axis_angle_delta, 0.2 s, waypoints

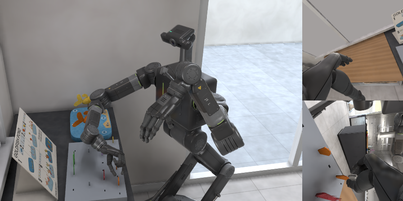R 428 71 80, 23 67 -70, -90 43 12, 9, tips 15 30 124, 16 64 126, 6 43 74, -10 40 66, -22 39 60. L 455 381 482, 0 0 -100, -100 0 0, 96, tips 15 12 123, 21 -106 124, 4 -106 125, -13 -107 122, -28 -104 102. Base. Camera 1043 1140 1089, -53 -72 -46, -81 58 3

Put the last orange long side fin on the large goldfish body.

right position: 0.3 0.6 -1.7; rotation: 0.98 -0.19 0.00 0.4; gripper: 0.2; thumb: 0.0 0.5 0.0; index: 0.0 -0.6 0.0; middle: 0.0 0.0 0.0; ring: 0.0 0.0 0.0; little: 0.0 0.0 0.0
left position: 0.0 0.0 0.0
base: 0.0 0.0 0.0
